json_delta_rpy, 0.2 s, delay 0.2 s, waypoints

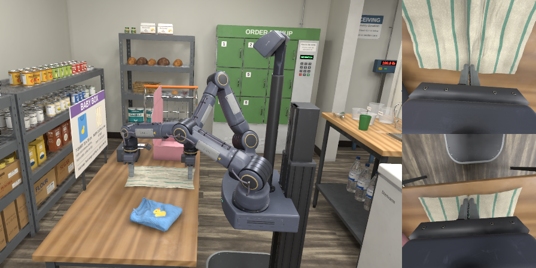R 337 -61 14, 0 0 -100, -3 100 0, 2. L 627 -52 14, 0 0 -100, -3 100 0, 2. Base. Camera 251 1308 666, 3 -95 -30, -100 -4 4

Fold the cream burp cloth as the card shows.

{"right": {"position": {"x": 0.0, "y": 0.0, "z": 20.0}, "rotation": {"roll": 0.0, "pitch": -0.3, "yaw": 0.1}, "grip": 0.00}, "left": {"position": {"x": 0.0, "y": 0.1, "z": 20.0}, "rotation": {"roll": 0.2, "pitch": 0.1, "yaw": -0.6}, "grip": 0.00}, "base": {"forward": 0.0, "left": 0.2, "turn_left": 0.0}}
